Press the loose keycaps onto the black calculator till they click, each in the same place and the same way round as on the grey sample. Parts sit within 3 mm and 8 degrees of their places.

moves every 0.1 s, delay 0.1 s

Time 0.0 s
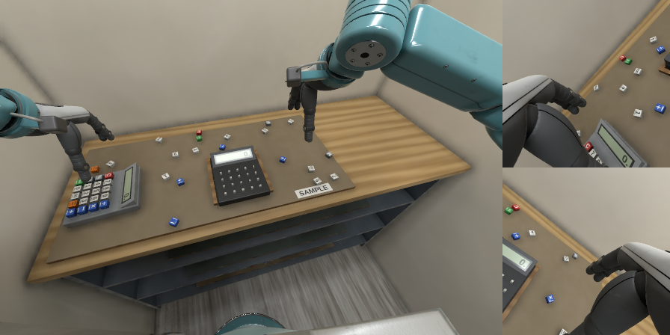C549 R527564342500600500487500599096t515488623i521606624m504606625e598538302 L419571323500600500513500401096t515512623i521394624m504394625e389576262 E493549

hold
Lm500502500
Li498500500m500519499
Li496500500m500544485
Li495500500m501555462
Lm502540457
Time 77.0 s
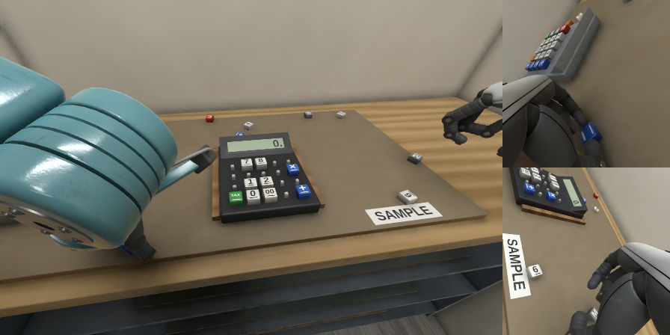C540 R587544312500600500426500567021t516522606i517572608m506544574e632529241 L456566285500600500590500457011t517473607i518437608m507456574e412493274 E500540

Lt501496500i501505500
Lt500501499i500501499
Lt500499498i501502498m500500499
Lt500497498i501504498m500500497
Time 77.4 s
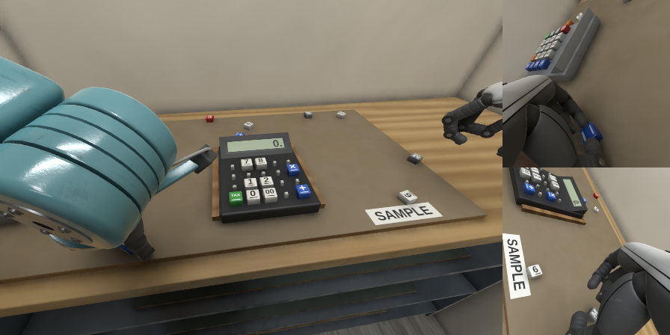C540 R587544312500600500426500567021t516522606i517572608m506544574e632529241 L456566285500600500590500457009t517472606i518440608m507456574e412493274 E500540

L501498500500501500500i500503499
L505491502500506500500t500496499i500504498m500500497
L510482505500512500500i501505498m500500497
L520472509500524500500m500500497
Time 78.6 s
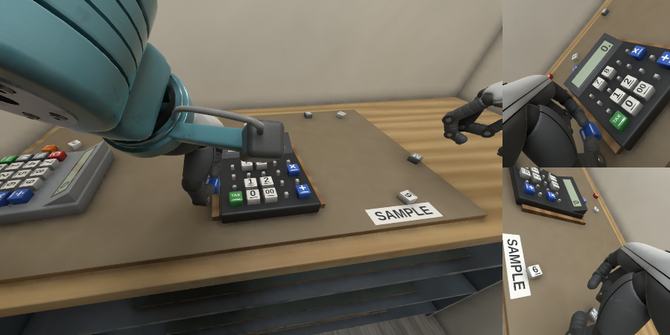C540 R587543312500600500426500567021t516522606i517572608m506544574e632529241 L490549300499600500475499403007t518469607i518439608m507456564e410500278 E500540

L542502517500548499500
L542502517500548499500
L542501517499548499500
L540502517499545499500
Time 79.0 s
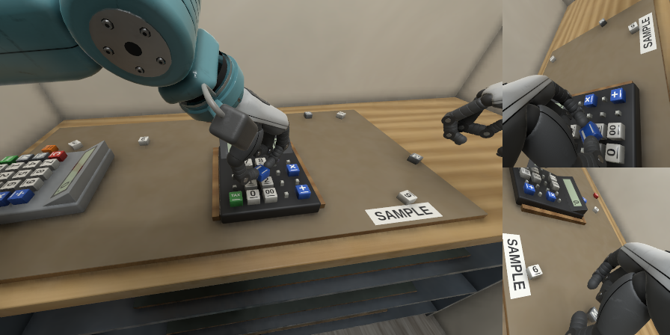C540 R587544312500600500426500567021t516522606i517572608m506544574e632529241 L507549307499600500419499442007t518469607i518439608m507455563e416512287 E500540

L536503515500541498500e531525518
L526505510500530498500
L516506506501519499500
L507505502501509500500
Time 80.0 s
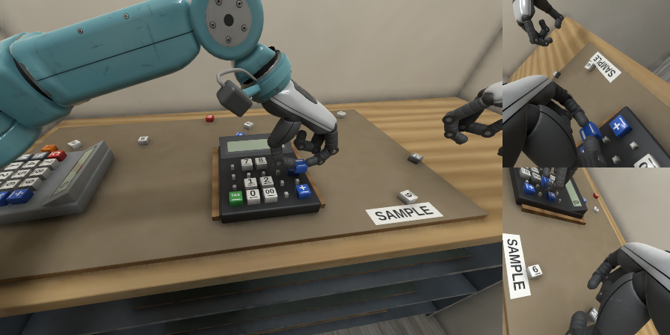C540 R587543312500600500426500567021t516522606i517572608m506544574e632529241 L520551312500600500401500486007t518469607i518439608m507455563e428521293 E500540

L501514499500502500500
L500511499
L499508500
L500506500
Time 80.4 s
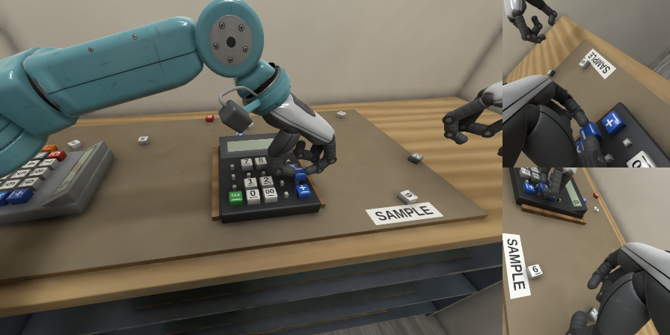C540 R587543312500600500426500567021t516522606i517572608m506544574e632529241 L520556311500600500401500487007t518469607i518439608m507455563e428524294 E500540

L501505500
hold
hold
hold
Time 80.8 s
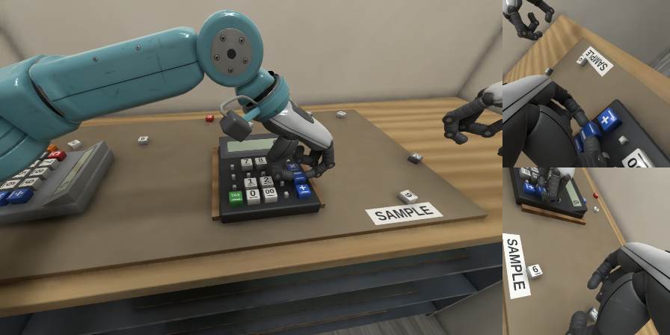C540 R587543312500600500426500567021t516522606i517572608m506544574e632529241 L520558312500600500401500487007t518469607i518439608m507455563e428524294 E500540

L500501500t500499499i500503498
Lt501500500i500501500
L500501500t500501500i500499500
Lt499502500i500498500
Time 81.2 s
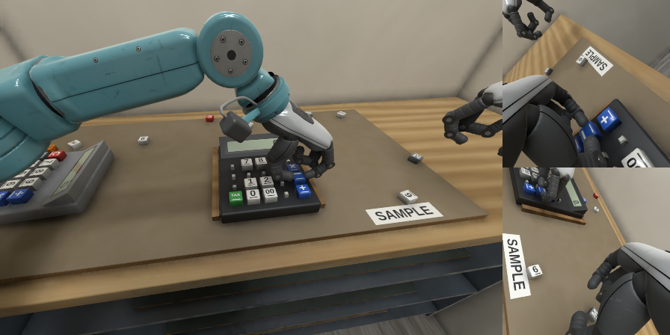C540 R587543312500600500426500567021t516522606i517572608m506544574e632529241 L520558312500600500401500487008t518470607i518438609m507455563e428524294 E500540

Lt499503501i500498500
Lt500504501i500497500
L498495500500500501500t500503500i500496500m500500502
L496491500499500502500t500500499i499497499m500501505
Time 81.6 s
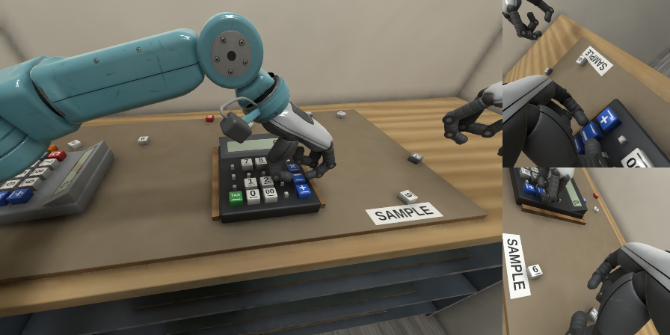C540 R587543312500600500426500567021t516522606i517572608m506544574e632529241 L520558311500600500401500487013t518474608i518435609m507455563e428524294 E500540

L491492500499500505500m500500506
L487498499499500507500m500500506
L491508499500500506500m500500506
L497515500
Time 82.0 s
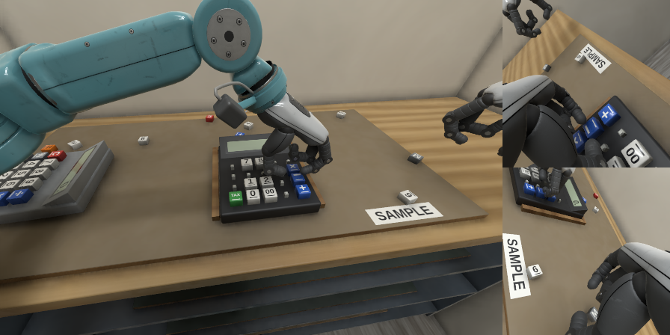C540 R587543312500600500426500567021t516522606i517572608m506544574e632529241 L515556311493600499401493487014t518473607i517433608m507456570e427522293 E500540

L500512500e498502500
L498509500499500501500i500500502
hold
hold
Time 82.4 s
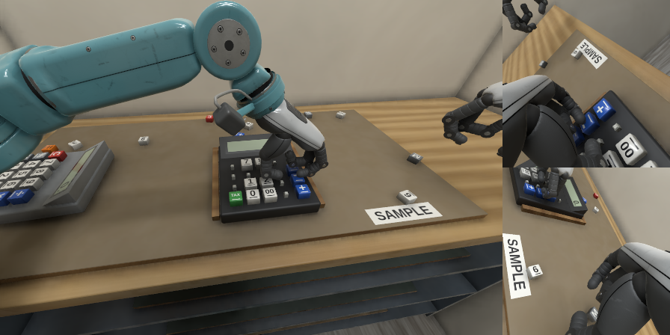C540 R587543312500600500426500567021t516522606i517572608m506544574e632529241 L516558312493600499401493487013t518473607i518434605m507456573e427522293 E500540

L498500500t499503500i499495504
L498490500500501501500t499505500i498492504m500501501
L499476500501500497500t499505500i498491503
L500466499501500495500i500497500
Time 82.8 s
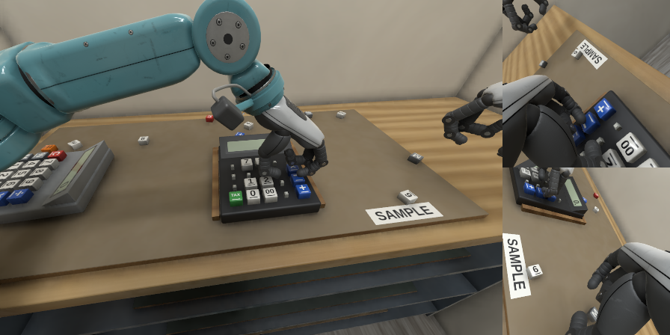C540 R587543312500600500426500567021t516522606i517572608m506544574e632529241 L515555311493600499401493488019t517476607i516428609m507456574e427520293 E500540

L499469499501500495500i500501499
L500479500500500496500
L500490501i500501499
L500497500500500499500
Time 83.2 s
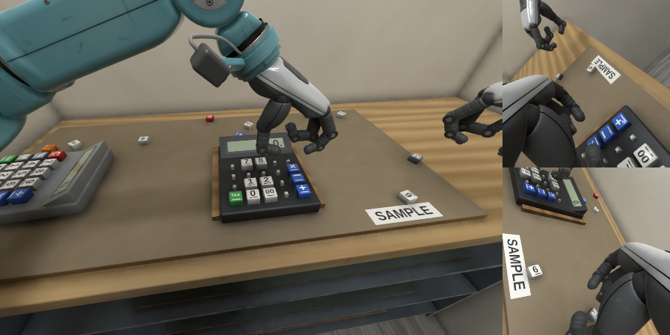C540 R587543312500600500426500567021t516522606i517572608m506544574e632529241 L515544311500600500401500487021t516478607i516428608m507457574e426518292 E500540

L500500500
hold
hold
B502497499
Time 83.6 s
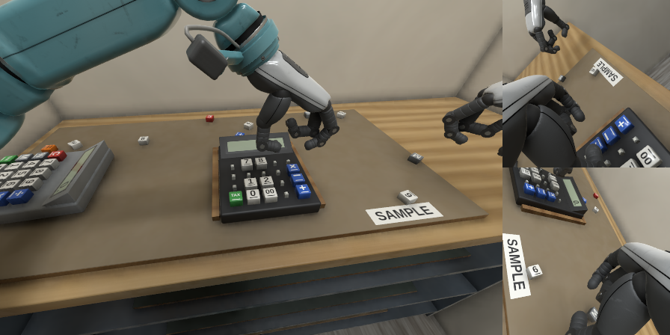C540 R587543312500600500426500567021t516522606i517572608m506544574e632529241 L515543311500600500401500487021t516478607i517428608m507457574e426518292 E500540

B509488498
B518476496
B526465494
B530458493
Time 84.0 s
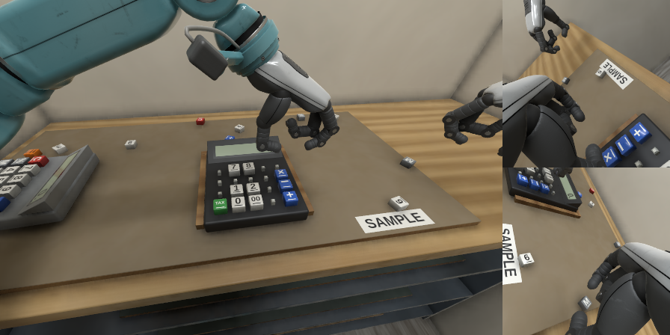C540 R587543312500600500426500567021t516522606i517572608m506544574e632529241 L515543311500600500401500487021t516478607i517428608m507457574e426518292 E500540

B531457493
B530460493
B525466494
B517476496
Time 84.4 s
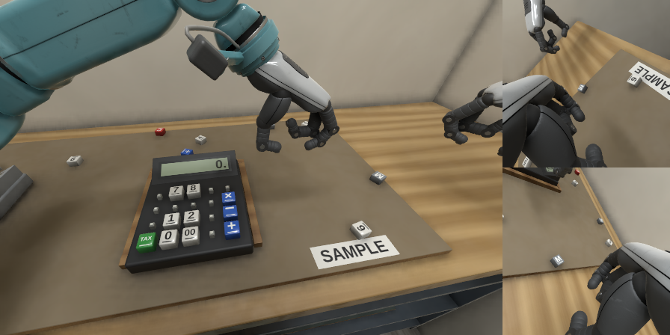C540 R587544312500600500426500567021t516522606i517572608m506544574e632529241 L515543311500600500401500487021t516478607i517428608m507457574e426518292 E500540

B508489498
hold
hold
hold
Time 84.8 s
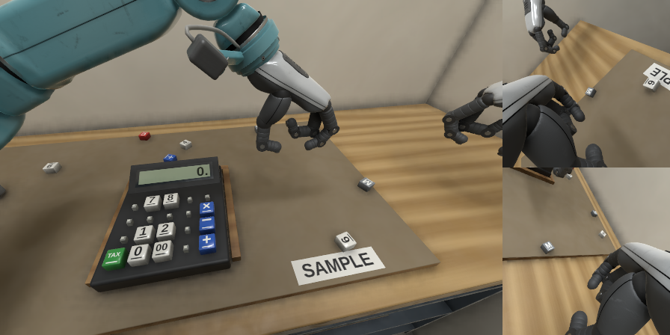C540 R587543312500600500426500567021t516522606i517572608m506544574e632529241 L515543311500600500401500487021t516478607i517428608m507457574e426518292 E500540

hold
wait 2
E503502
E519511
E538523
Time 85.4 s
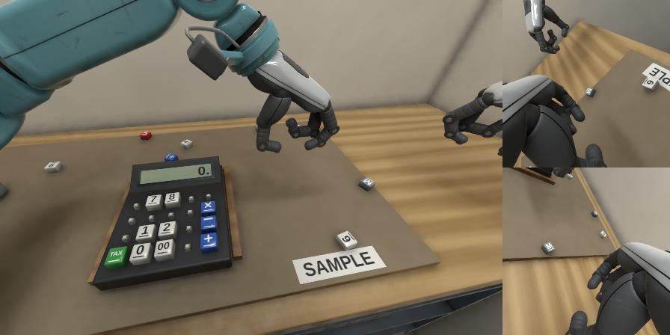C541 R588543312500600500426500567021t516522606i517572608m506544574e632529240 L516543311500600500401500488021t516478607i517428608m507457574e426518293 E501540

E547528
E536522
hold
hold
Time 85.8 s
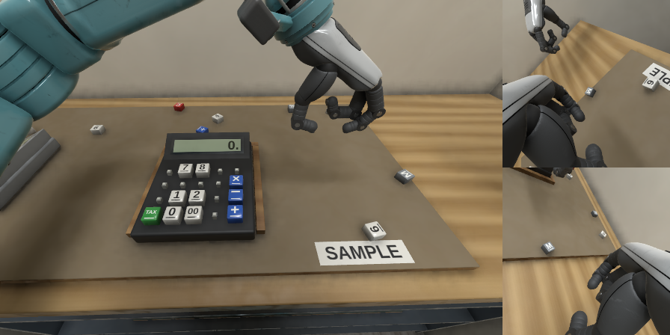C547 R601541297500600500439500579021t516522606i517572608m506544574e632527219 L530541308500600500400500505021t516478607i517428608m507457574e439516305 E510546

hold
hold
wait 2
L499500501
L496500503500501500500
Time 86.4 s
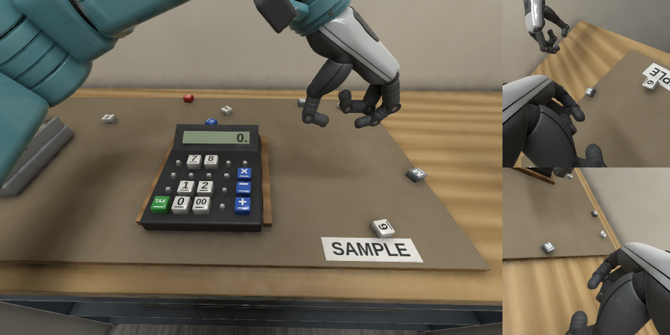C547 R602541295500600500440500580021t516522606i517572608m506544574e632526217 L531541308500600500400500507021t516478607i517428608m507457574e440516306 E511547

L487500509500503500500
L476500515500506500500
L465502523500508500500
L457505528500510500500
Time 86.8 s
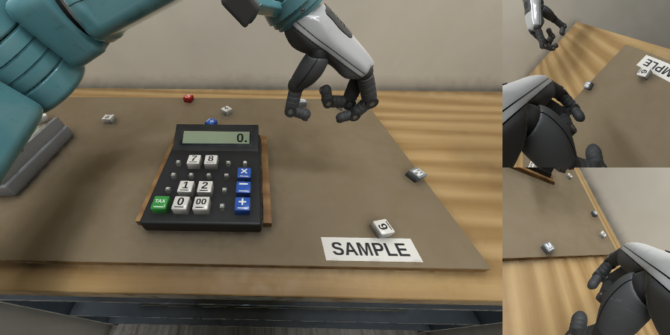C547 R602541295500600500440500580021t516522606i517572608m506544574e632526217 L522541314500600500401500514021t516478607i517428608m507457574e433519307 E511547

L454510530500511500500e473514500
L453514531500511501500
L453517531500511501500
L453519531500511500500
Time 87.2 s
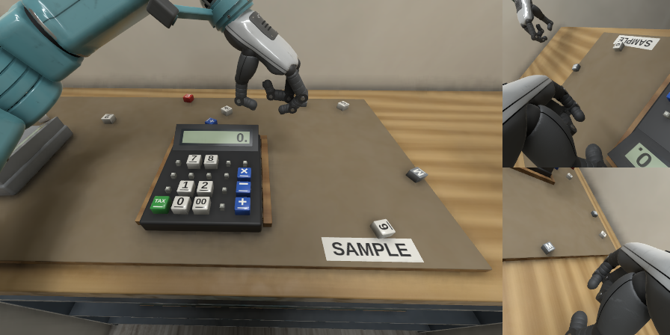C547 R602541295500600500440500580021t516522606i517572608m506544574e632526217 L502546327500600500405500530021t516478607i517428608m507457574e422526307 E511547

L453521530500511501500
L455521529500510501500e489509498
L462519525500509501500e493505498
L471515519500507500500
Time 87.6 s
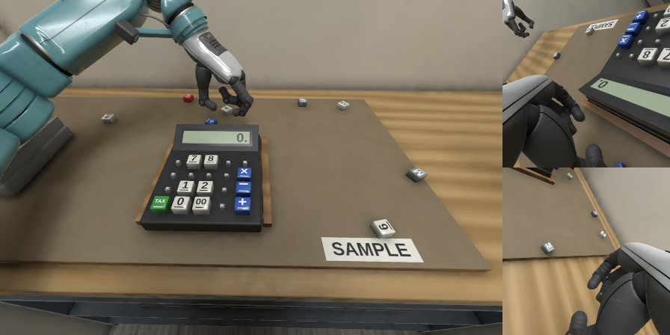C547 R602541295500600500440500580021t516522606i517572608m506544574e632526217 L483555339501600500410501544021t516478607i517428608m507457574e417531306 E511547

L483511511500504501500
L492507505
L498503502
hold
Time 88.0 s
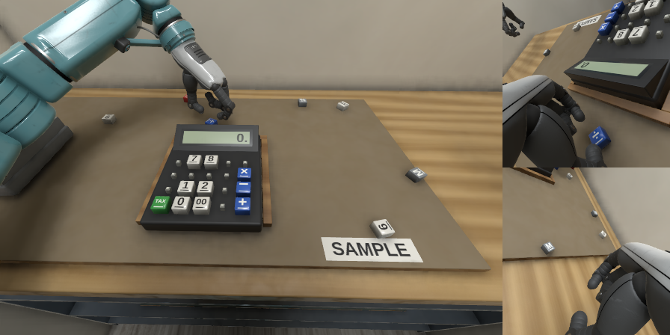C547 R602541295500600500440500580021t516522606i517572608m506544574e632526217 L478558343500600500412500547021t516478607i517428608m507457574e416533306 E511547

hold
hold
R492502498500496500500 L500507500t501495500i501505500
R483505496500490500500 L500514500
R467509493500482500500 L500513500i501505500
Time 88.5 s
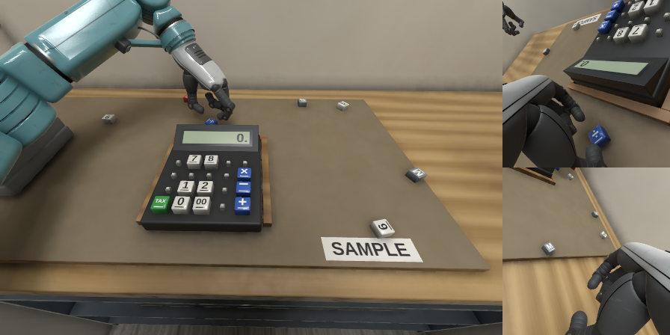C547 R599542295500600500437500577021t516522606i517572608m506544574e632527217 L478560343500600500412500547018t517476607i517430608m507457574e416534306 E511547

R453513489500475500500 L500506500i500505500
R443517486500469500500 L500502500t500499500i500505500
R438520485500466501500 Lt500498500i500505500
R436521485500465501500e493495531 Lt500497500i501505500
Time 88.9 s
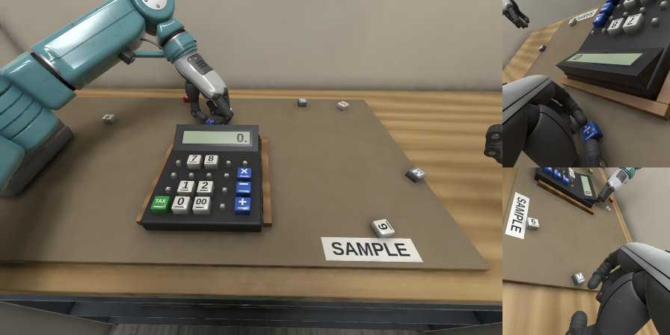C547 R579548290501600500412501548021t516522606i517572608m506544574e631526224 L478563343500600500412500547011t517473607i518436608m507457574e416535306 E511547

R436521485499465501500e490493537 Lt501496500i501505500
R440519485500467500500e486494542 Lt500499500i500501500
R446516487500470501500e483497543 Lt500499498i500502498m500500499
R460511490500478501500e485497533 Lt500497498i501504497m500500497
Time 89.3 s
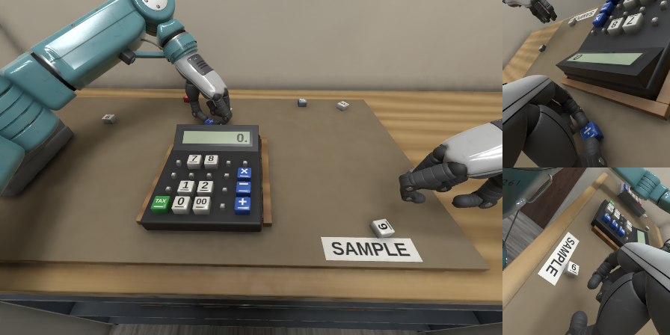C547 R553556283501600500400501500021t516522606i517572608m506544574e626524241 L478563342500600500412500547008t517471607i518439609m507457574e416535306 E511547

R475507494500486501500 L500498499
R489504497 L502491496500495500500t500496498i501505498m500500497
R497501500500498501500 L504482493500488499500t500497498m500500497
L507471486501478500500m500500497
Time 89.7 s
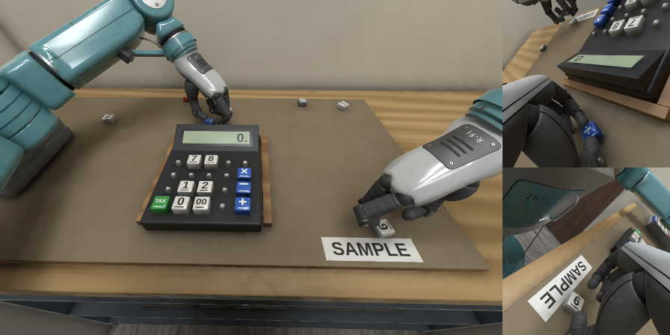C547 R544559281500600500402500483021t516522606i517572608m506544574e623523246 L479560342500600500409500542007t518470606i518439608m507457571e413534305 E511547

R500500500500500500500 L510465481500468500500m500500497e473482487
L512470476500461500500
L512481473500457499500m500500497
L513491472500455499500
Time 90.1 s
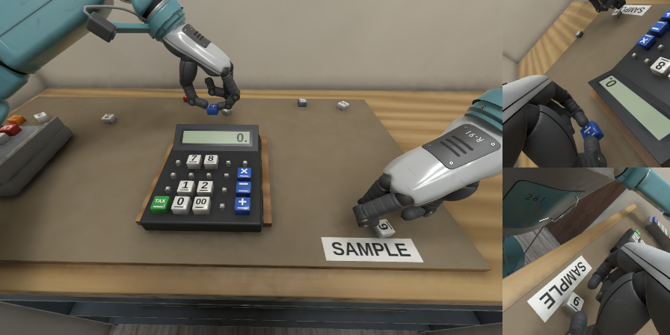C547 R544558281500600500402500482021t516522606i517572608m506544574e623524247 L483548333499600501400499495007t518469607i518439608m507457567e402526299 E511547

L514497472499455499500m500500497
L514500472499456499500
L514500472500456499500e510474499
L514500472500455499500m500499499e523468503
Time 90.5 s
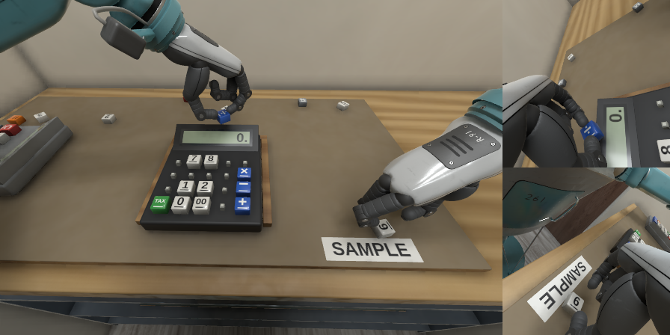C547 R544558281500600500402500482021t516522606i517572608m506544574e623523247 L489547321499600500423500436007t518469607i518439608m507457564e402518297 E511547

L514499472500455499500e535467506
L514501474500458499500e544469507
L513502476500462500500e548470504
L509503481500472500500e537479502
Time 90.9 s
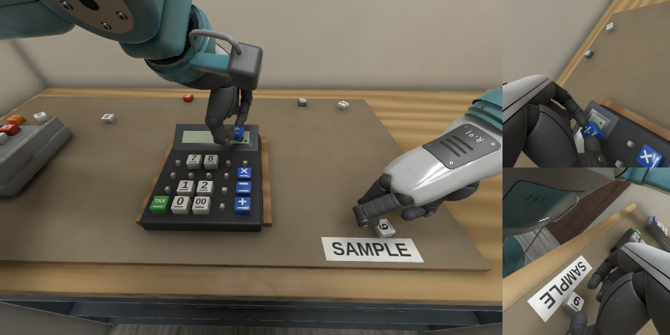C547 R544559281500600500402500482021t516522606i517572608m506544574e623524247 L494547310500600501475501403007t518469607i518439608m507456563e419505299 E511547

L505505489500483500500e523485498
L502504496499492500500e510490497
L501501498499497500500
hold
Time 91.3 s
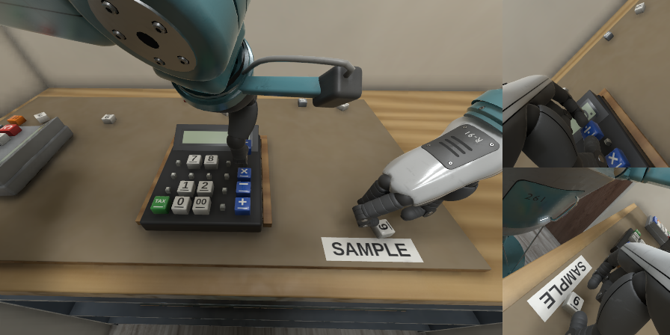C547 R544559281500600500402500482021t516522606i517572608m506544574e623524247 L496549306500600500498500400007t518469607i518439608m507456563e425500298 E511547

R500500500
hold
L500504500500501500500
L500512500500503500500
L500515500500504500500
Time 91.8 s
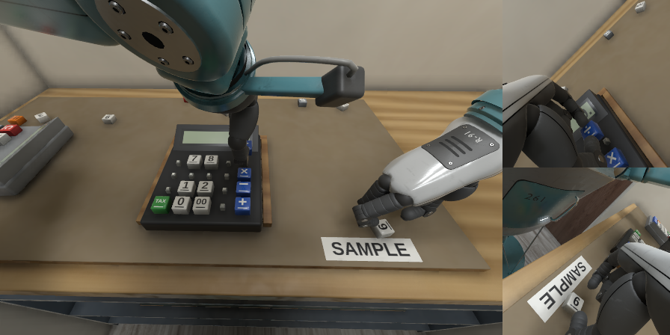C547 R544559281500600500402500482021t516522606i517572608m506544574e623524247 L496550306500600500497500400007t518469607i518439608m507456563e425502299 E511547

L500512500
L500508500
L500506500
L500504500
